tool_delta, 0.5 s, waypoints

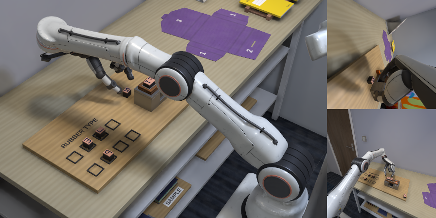R -84 1024 1264, 58 77 -27, 46 -3 89, 31, tips 21 30 177, 21 104 178, 9 61 105, -14 57 93, -31 55 84. Base. Camera 1106, 3 67 74, 100 -4 0

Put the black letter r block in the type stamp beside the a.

R502501503502500502499t500503500i500497500m500500500r500500500l501500500 B500500500
